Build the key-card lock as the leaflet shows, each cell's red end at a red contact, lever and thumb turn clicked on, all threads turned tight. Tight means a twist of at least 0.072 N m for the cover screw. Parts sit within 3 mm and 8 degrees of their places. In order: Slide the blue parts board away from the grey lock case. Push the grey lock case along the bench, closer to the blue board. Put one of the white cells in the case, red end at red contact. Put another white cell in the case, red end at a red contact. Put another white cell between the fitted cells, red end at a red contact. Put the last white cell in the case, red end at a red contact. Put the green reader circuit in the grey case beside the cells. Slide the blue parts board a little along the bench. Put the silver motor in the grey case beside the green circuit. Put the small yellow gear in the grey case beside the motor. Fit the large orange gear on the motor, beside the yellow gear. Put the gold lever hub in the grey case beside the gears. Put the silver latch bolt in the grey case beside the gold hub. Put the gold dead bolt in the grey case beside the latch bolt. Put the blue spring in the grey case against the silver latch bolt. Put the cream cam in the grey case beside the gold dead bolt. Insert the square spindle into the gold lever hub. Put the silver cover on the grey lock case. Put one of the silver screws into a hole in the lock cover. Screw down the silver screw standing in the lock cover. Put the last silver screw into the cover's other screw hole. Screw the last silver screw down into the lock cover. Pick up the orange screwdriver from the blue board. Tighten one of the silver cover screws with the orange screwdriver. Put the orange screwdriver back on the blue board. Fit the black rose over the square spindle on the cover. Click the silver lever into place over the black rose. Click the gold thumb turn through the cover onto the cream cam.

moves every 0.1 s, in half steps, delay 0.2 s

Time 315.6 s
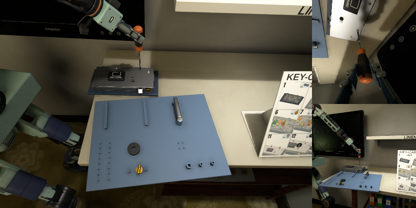C554 R486600398555574539442500581032e392490334

R500510496498494502500
R500508496498490502500
R500508494500488502500
R500506496500488502500
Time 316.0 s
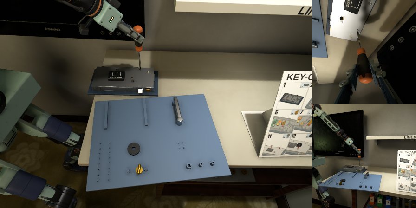C554 R486600398554574540440501580032e393490333

R500502496498488502500
R498498498
R498490500500496500500
R500484500500498498500
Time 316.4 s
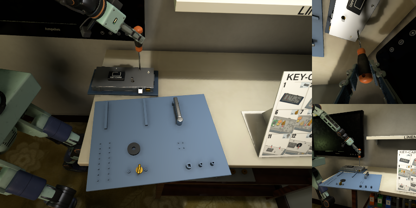C554 R486600398550575544433500575032e396491328

R504482500
R506484506
R508488506
R506492506
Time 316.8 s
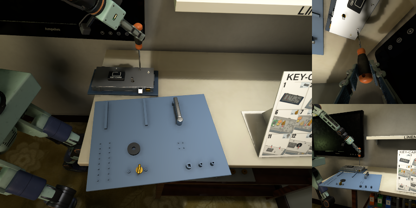C554 R486597398550574545433501574032e394490328

R504496504
R502498502
hold
R500500500
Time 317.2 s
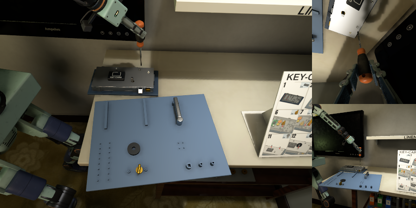C554 R487595399550574544433501574032e393490330

hold
R500502500500496500500
R500502500500488500500
R500500498500474500500e529506465
R502498500500460500500
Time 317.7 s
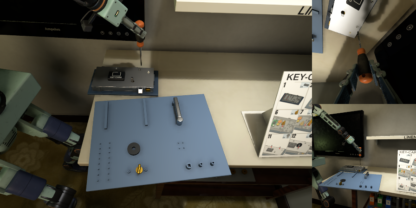C554 R487596399549574545432501573032e394490329

R504496500502452500500
R502500502502450500500
R502500500500460498500
R500500500500472498500
